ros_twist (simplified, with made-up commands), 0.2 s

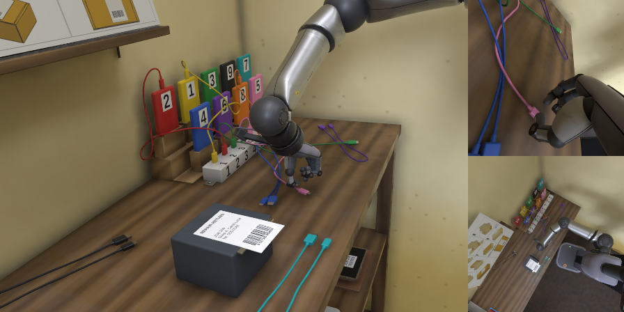R 419 -96 17, 0 0 -100, -57 -82 0, 8, tips 14 25 91, 15 54 92, 6 37 63, -9 34 55. Base. Camera 332 706 419, 25 -89 -38, -97 -24 -8

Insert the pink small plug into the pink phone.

twist: {linear: {x: -0.007, y: -0.006, z: -0.059}, angular: {x: 0.01, y: 0.00, z: -0.04}}
gripper: {position: 0.008}
thumb: {thumb_x: 0.000, thumb_y: 0.000, thumb_z: 0.000}
index: {index_x: 0.000, index_y: 0.000, index_z: 0.000}
middle: {middle_x: 0.000, middle_y: 0.000, middle_z: 0.000}
ring: {ring_x: 0.000, ring_y: 0.000, ring_z: 0.000}
cmd_vel: {linear: {x: 0.000, y: 0.000}, angular: {z: 0.00}}
